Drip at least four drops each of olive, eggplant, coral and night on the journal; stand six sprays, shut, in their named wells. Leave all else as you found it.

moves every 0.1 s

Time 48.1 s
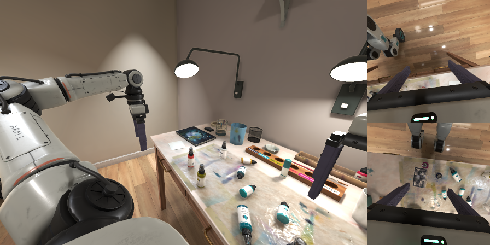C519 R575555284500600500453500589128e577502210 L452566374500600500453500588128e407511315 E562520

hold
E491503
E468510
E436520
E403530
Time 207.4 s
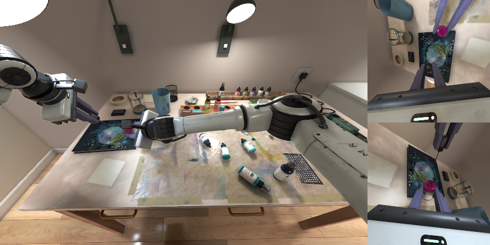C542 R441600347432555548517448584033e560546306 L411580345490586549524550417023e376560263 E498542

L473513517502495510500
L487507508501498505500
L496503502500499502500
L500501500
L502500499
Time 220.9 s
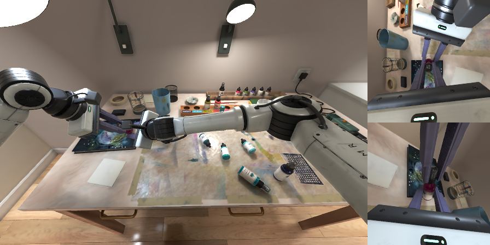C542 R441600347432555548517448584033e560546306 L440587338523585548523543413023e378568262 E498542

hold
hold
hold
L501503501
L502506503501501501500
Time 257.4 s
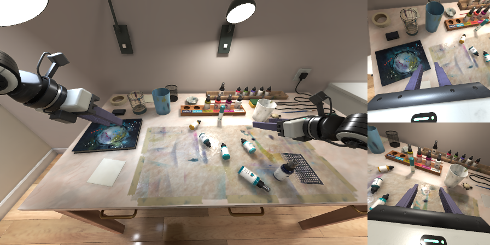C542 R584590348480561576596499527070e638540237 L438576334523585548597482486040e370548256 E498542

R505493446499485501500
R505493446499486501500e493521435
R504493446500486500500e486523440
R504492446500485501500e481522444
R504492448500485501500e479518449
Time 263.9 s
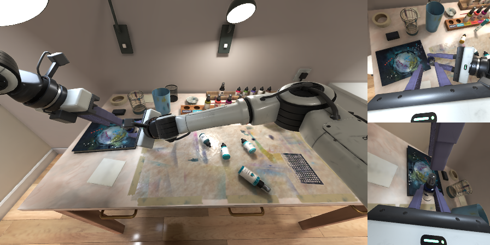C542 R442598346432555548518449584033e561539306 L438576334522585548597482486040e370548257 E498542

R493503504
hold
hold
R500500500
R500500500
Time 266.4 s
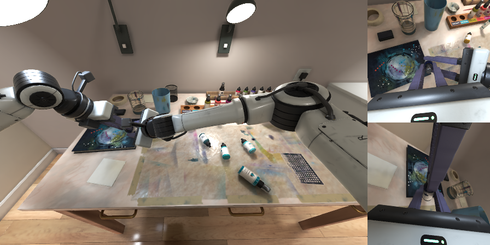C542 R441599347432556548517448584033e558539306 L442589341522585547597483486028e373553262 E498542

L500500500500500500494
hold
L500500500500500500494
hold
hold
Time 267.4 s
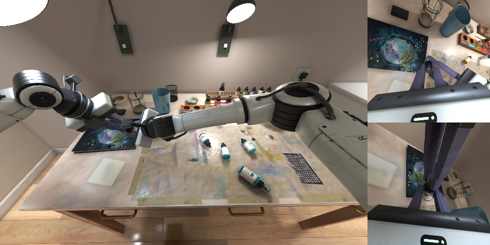C542 R441599347432555548517448584033e558539306 L442589341522585547580457541023e374555262 E498542

R499500500 L501500500487453474500
L501500500488453474500
L501499500488453474500
L501499500488454474500
L501499501488454474500
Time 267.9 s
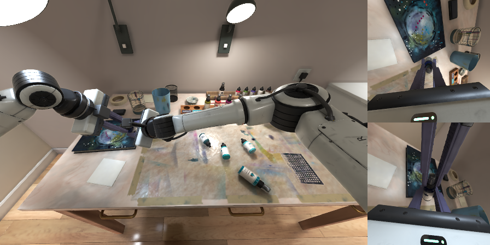C542 R441598347432555549518448584033e558540306 L441589341522585547493453588023e375558262 E498542

L501499501488454474500
L501499500488453474500
L501499501488453474500
L501499501488453474500
L501499501488453474500
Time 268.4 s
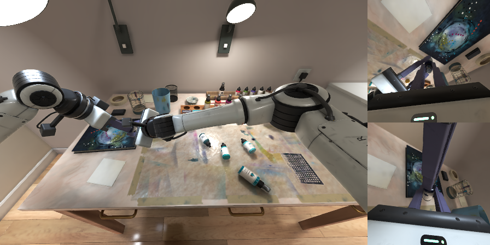C542 R441598348432555549518449584033e558540306 L442589341522586547412496548023e377562263 E498542

L500499501489453474500e503505501
L500499501489454474500
L500499501488454474500
L500499502488453474500
L500499502488453474500
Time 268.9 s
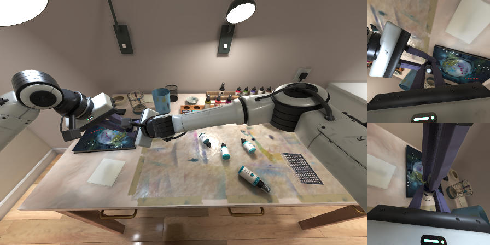C542 R441599348432555549518449584033e558539306 L442589341522585547419543461023e379567264 E498542

L499499501488453474500
L499499501488453474500
L499499501488453474500
L499499501488453475500
L499500501489456476500e508509503
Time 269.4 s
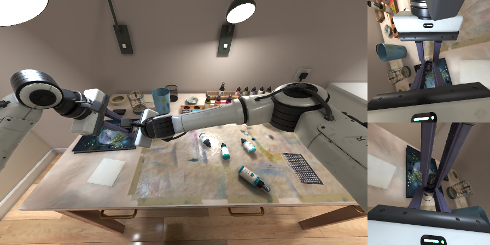C542 R441599347432555548518449584033e558539306 L442589341522585547504548412023e383573265 E498542

L499500501493473485500
hold
L499500501500498500500
hold
hold
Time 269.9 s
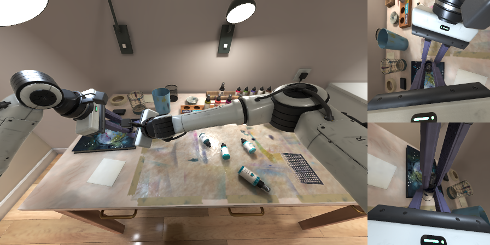C542 R441599347432555548518448584033e558540306 L442589341522585547523543413023e384575265 E498542

L499500501500501500510
L499500501500501500509
L499499501500500501500
hold
hold
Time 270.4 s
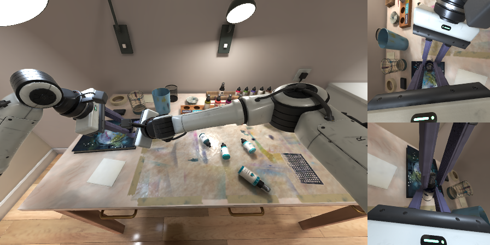C542 R441599347432555548518448584033e558540306 L442588341522585547523542412032e384574265 E498542

L500501500
L500501500501503502500
L500500500505518510500
L500499500510536520500
L500500499512545525500
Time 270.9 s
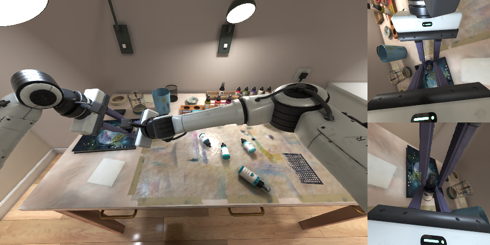C542 R441599347432555549518448584033e558540306 L442589341522585548481552416032e382572265 E498542

L500500500512546526500
L500500500512546526500
L500500500512547526500
L500500500512547526500
L500499500512546526500
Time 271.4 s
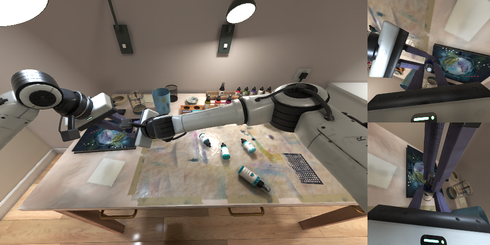C542 R441599347432555549518448584033e558540306 L442589341522585548408534481032e378566264 E498542

L501500499512547525500
L500500500512547526500
L499500500512546526500
L500500500512546526500
L500500500512547526500
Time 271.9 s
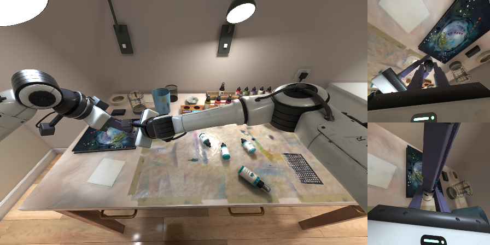C542 R441599347432555549518448584033e558540306 L442589341522585547425484565032e376562263 E498542

L500500500512547526500
L500500500512546526500
L500500500512546526500
L500500500512547526500
L500500500512547525500
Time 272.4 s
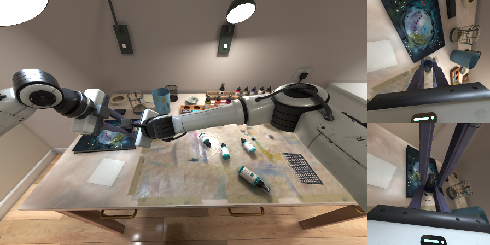C542 R441599347432555549518448584033e558540306 L442589341522585547517449585032e375558262 E498542

L500499500513547525500
L500500500513547526500
L500500500512546526500
L500500500512546526500
L500500500512547526500
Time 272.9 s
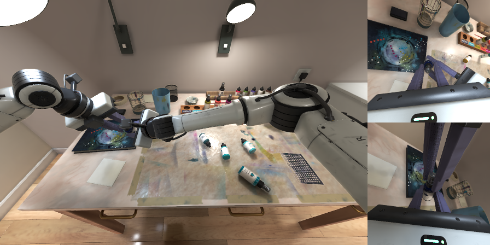C542 R441599347432555549518448584033e558540306 L442589341522585547591465521032e374555262 E498542

L500500500512545524500
L500500500508529515500
L500500500503511506500
hold
L500500500500500500494
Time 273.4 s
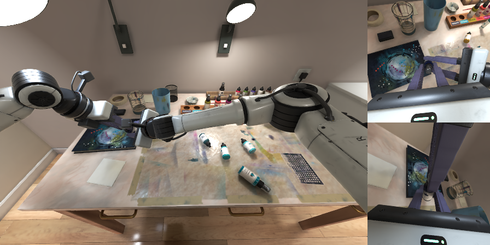C542 R441599347432555549518448584033e558540306 L442589341522585547597483485032e373554261 E498542

hold
hold
hold
L500500500500499500494
hold
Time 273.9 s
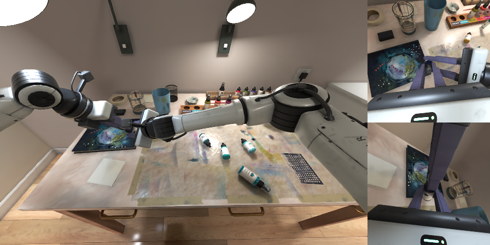C542 R441599347432555548518448584033e558540306 L442589341522585548597483485023e373554261 E498542

L500500500500500500494
hold
L500500500499498499500
L500500500495482490500e500499500
L500499500491464480500
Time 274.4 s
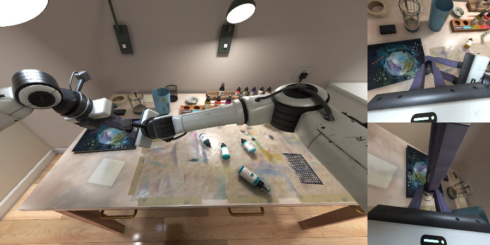C542 R441599347432555548518448584033e558540306 L442589341522585547596472505023e373554261 E498542

L500500500488456475500
L501500500488454474500
L501500500487453474500
L501499500487453474500
L501499500488454474500
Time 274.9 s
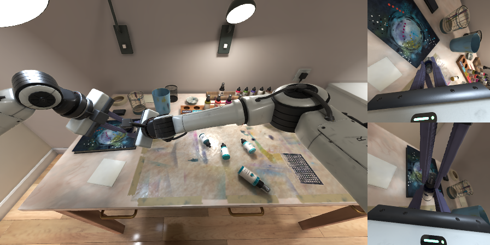C542 R441599347432555548518449584033e558540306 L441589341522585547534448578023e374557262 E498542

L501499500488454474500
L501499500487454474500e502502503
L501499500487453474500
L501499500488453474500
L501499500488454474500
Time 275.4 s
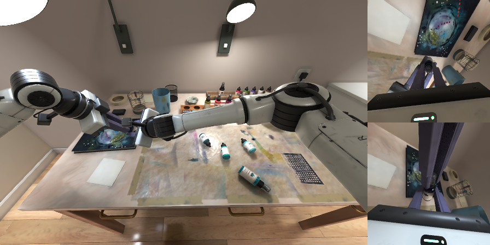C542 R441598347432555548518449584033e558539306 L441588341522585548439474575023e375559262 E498542

L501499501488454473500
L501499501488454473500
L500498501488454474500
L500498501488453474500
L500499501488453473500
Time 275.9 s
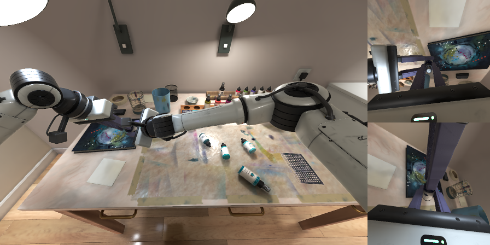C542 R441598348432555549518448584033e558539306 L442588341522585547403526498023e377564263 E498542

L500499501488453473500
R500501498 L500499501488454474500
L500499502488454474500
L499499502488453474500
L499499501488453474500
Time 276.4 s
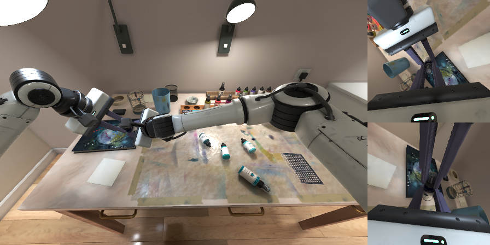C542 R441598347432555549518448584033e558539306 L442588341522586547463552423023e380569264 E498542

L499499501488453474500
L499499501489455476500e506509502
L499497500493470484500
L498495498
L498496499
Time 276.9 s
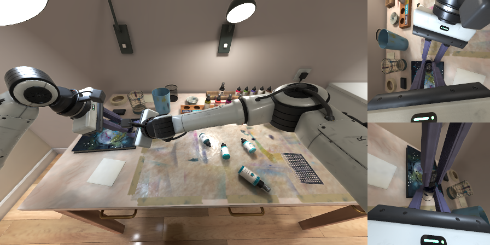C542 R441598347432555549518448584033e558540306 L441587340523585547523542412023e383573265 E498542

L499498500
hold
hold
L497489495
L494478489
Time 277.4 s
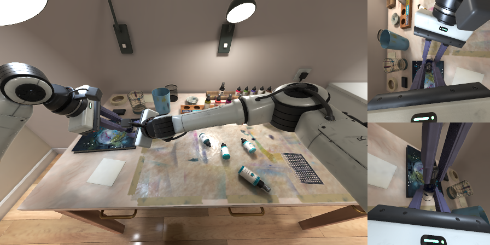C542 R441599347432555549518448584033e558539306 L440583339522585548522543413023e382572265 E498542

L492469483
L491467481e486474497
L492474485e486474495
L490484491e487480491
L477495499e483485480
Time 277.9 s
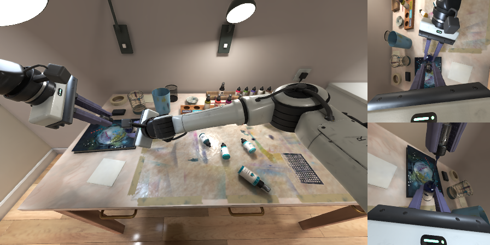C542 R441599347432555548518448584033e558540306 L435571332522585547522543412023e376561263 E498542

L462503505e481489470
L453510507
L450517507
L449520508e488497467
L450520508e492497474
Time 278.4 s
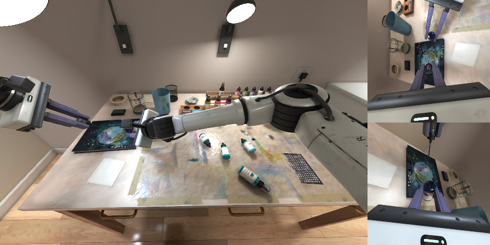C542 R441599347432555549518448584033e558540306 L408578335523585547522543412023e367557245 E498542

L460517506
L471512504
L485506501
L496502500
hold
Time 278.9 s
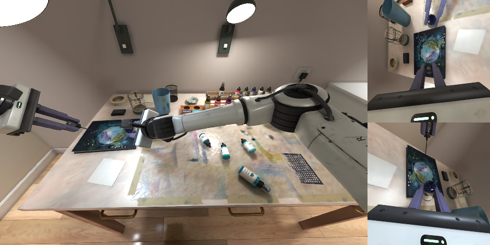C542 R441599347432555549518448584033e558540306 L398583337522585547522543412023e365556238 E498542

L502500499
L502500499
L502500499
hold
L501500500
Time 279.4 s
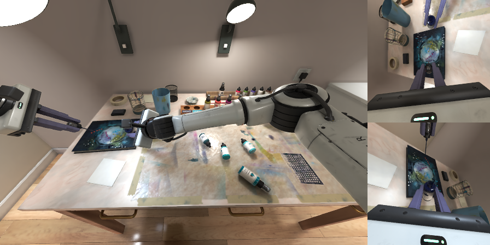C542 R441599347432555549518448584033e558540306 L399583336522585547522543412023e365556238 E498542

L502500499
hold
hold
L501500500
hold
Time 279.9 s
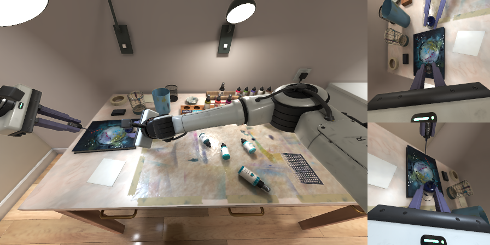C542 R441599347432555549518448584033e558540306 L399583336522585547522543412023e365556238 E498542

L502500499
hold
L501499499
hold
L501500500
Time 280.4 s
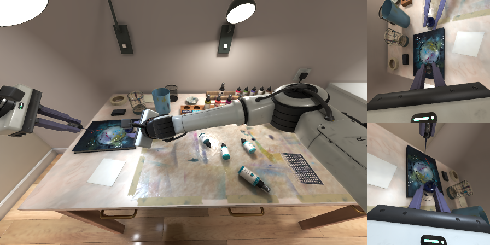C542 R441599347432555549518448584033e558540306 L400583336522585547522543412023e365556238 E498542

L502500500
L502500499
hold
L501500499
hold
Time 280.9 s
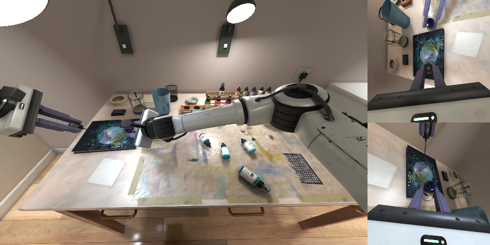C542 R441599347432555549518448584033e558540306 L401583335522585547522543412023e365555238 E498542

L501500500
L502500499
hold
hold
L501500500
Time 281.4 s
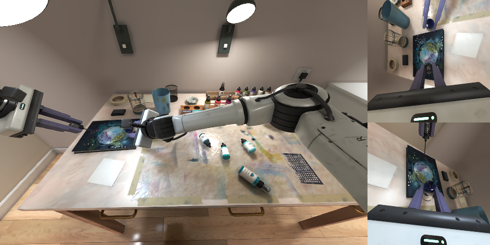C542 R441599347432555549518448584033e558540306 L401583335522585547522543412023e365555238 E498542

hold
L502500499
hold
L501500499
L501500499
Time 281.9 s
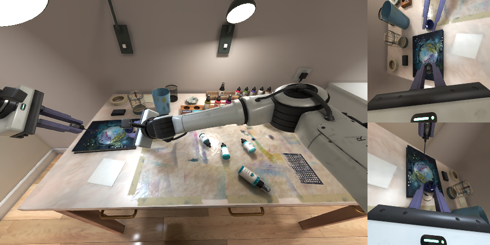C542 R441599347432555549518448584033e558540306 L402583335522585547522543412023e365555237 E498542

hold
L501500500
L502500499
hold
L501500499
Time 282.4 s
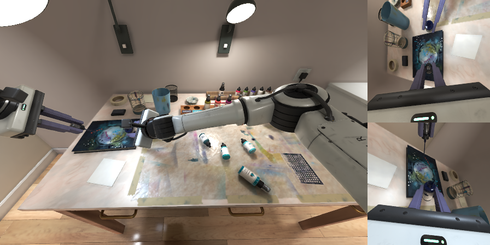C542 R441599347432555549518448584033e558540306 L403583334522585547522543412023e365555237 E498542

L501500500
L501500500
L501500499
L501500499
L501500500
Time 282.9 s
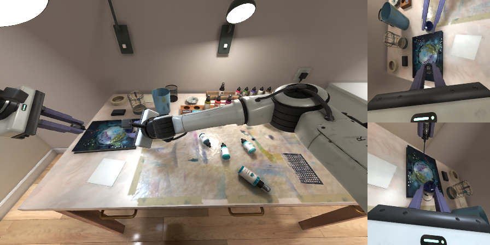C542 R441599347432555549518448584033e558540306 L403583334522585547522543412023e365555237 E498542

L501500500
L501500499
L501500499
hold
hold
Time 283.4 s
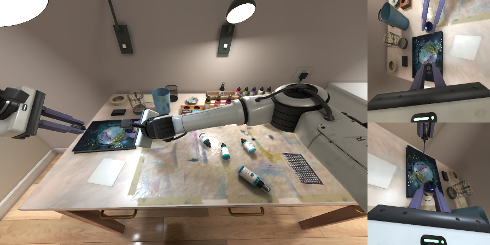C542 R441599347432555549518448584033e558540306 L404583334522585547522543412023e365555237 E498542

L501500500
hold
L501500500
L501500500
L501500500
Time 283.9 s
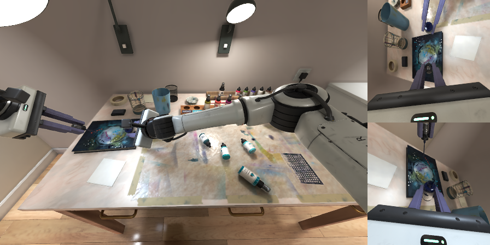C542 R441599347432555549518448584033e558540306 L404583334522585547522543412023e365555237 E498542

L501500500
L501500499
L501500499
L501499500
L501500500
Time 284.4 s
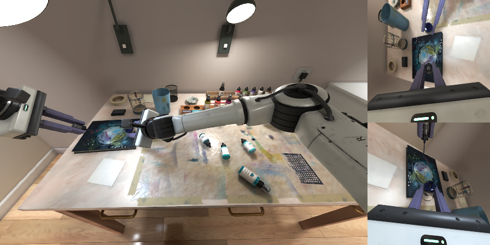C542 R441599347432555549518448584033e558540306 L405583334522585547522543412023e365555237 E498542

L501500499
L501500499
L501500500
L501500500
hold
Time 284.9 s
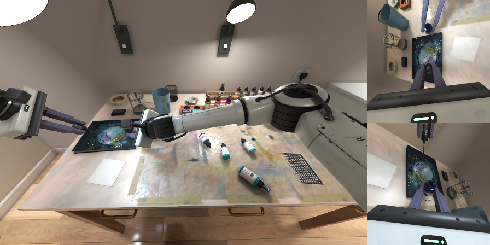C542 R441599347432555549518448584033e558540306 L405583333522585547522543412023e365556237 E498542

L501500499
L501500499
L501500500
L501500500
hold
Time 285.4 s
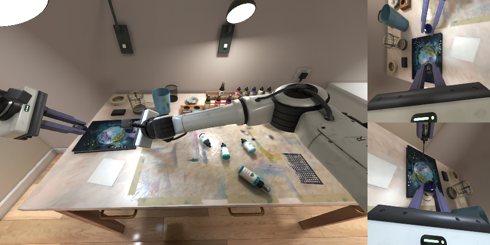C542 R441599347432555549518448584033e558540306 L406583333522585547522543412023e365556237 E498542

L501500499
hold
hold
L501500500
hold
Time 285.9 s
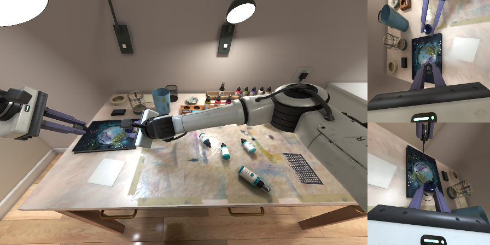C542 R441599347432555549518448584033e558540306 L406583333522585547522543412023e365555237 E498542

hold
L501500499
hold
hold
L501500500
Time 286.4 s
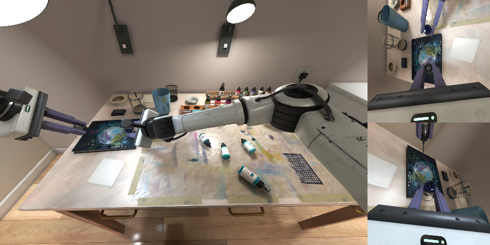C542 R441599347432555549518448584033e558540306 L407583333522585547522543412023e365555237 E498542

hold
hold
L501499499
hold
hold
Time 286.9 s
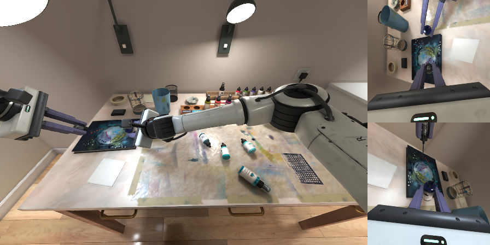C542 R441599347432555549518448584033e558540306 L407583333522585547522543412023e365555237 E498542

hold
L501501500
hold
L501500499
hold
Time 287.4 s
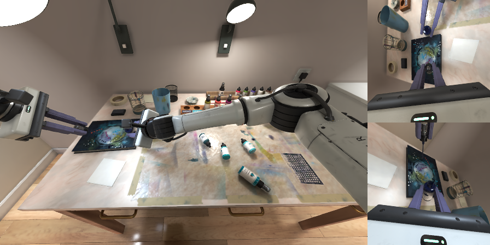C542 R441599347432555549518448584033e558540306 L408583332522585547522543412023e365555237 E498542

hold
hold
L501500500
hold
L501500499
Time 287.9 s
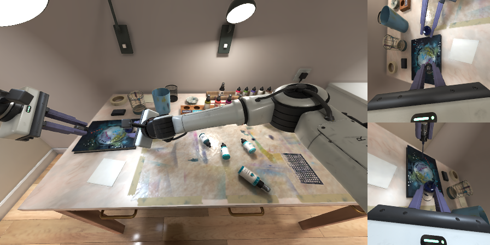C542 R441599347432555549518448584033e558540306 L408583332522585547522543412023e365555237 E498542

hold
hold
L501500500
hold
hold
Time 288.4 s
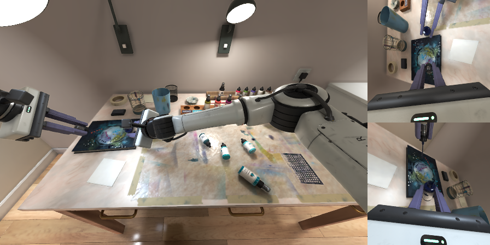C542 R441599347432555549518448584033e558540306 L408583332522585547522543412023e365555237 E498542

hold
L501500499
hold
hold
L501500500
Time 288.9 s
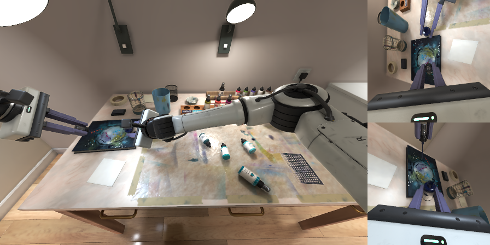C542 R441599347432555549518448584033e558540306 L408583332522585547522543412023e365555237 E498542

hold
hold
L501500499
L504498499
L507496500
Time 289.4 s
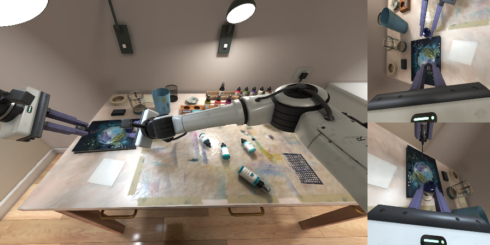C542 R441599347432555549518448584033e558540306 L410582332522585547522543412023e365556237 E498542

L505497501
hold
hold
L518487500
L536476501
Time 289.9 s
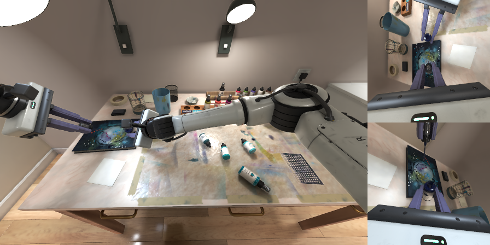C542 R441599347432555549518448584033e558540307 L419577332522585547522543412023e368559247 E498542

L546474501
L547479499
L540488497
L530496497
L516499498
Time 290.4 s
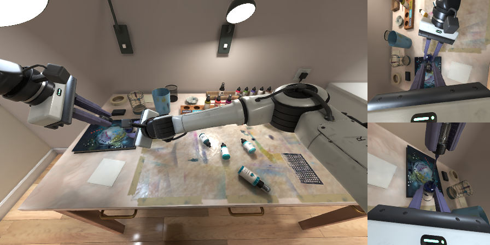C542 R441599347432555549518448584033e558540306 L437571331522585547522543412023e376561263 E498542

L505500499
hold
hold
L501505503
L503512507
